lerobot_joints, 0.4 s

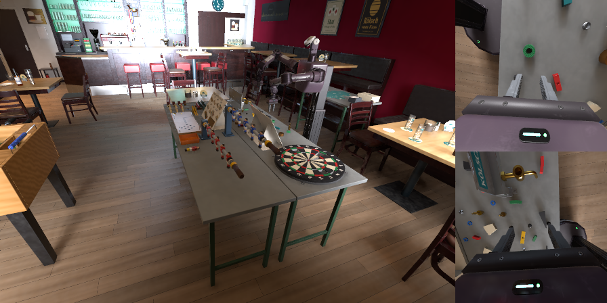R joints 124 46 -133 104 -75 9 39, 487 -320 251, 4 -19 -98, -98 -20 0, 71. L joints 87 8 -108 98 -72 -5 110, 382 -28 123, 0 0 -100, 93 36 0, 38. Torso joints 787. Base. Camera 1111 2085 852, -11 -86 -50, -99 12 2
{"right_j1.pos": 123.5, "right_j2.pos": 46.5, "right_j3.pos": -132.9, "right_j4.pos": 103.8, "right_j5.pos": -75.3, "right_j6.pos": 8.8, "right_j7.pos": 38.9, "right_grip.pos": 65, "left_j1.pos": 87.2, "left_j2.pos": 7.9, "left_j3.pos": -107.9, "left_j4.pos": 97.8, "left_j5.pos": -72.1, "left_j6.pos": -5.5, "left_j7.pos": 110.4, "left_grip.pos": 35, "t1.pos": 786.6, "forward.pos": 0.0, "left.pos": 0.0, "turn_left.pos": 0.0}

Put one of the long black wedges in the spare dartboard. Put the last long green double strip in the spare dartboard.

{"right_j1.pos": 123.4, "right_j2.pos": 46.1, "right_j3.pos": -132.8, "right_j4.pos": 103.6, "right_j5.pos": -75.3, "right_j6.pos": 8.9, "right_j7.pos": 39.2, "right_grip.pos": 65, "left_j1.pos": 87.2, "left_j2.pos": 8.3, "left_j3.pos": -108.0, "left_j4.pos": 98.0, "left_j5.pos": -71.9, "left_j6.pos": -5.5, "left_j7.pos": 110.2, "left_grip.pos": 35, "t1.pos": 786.6, "forward.pos": -6.3, "left.pos": -49.8, "turn_left.pos": -4.8}
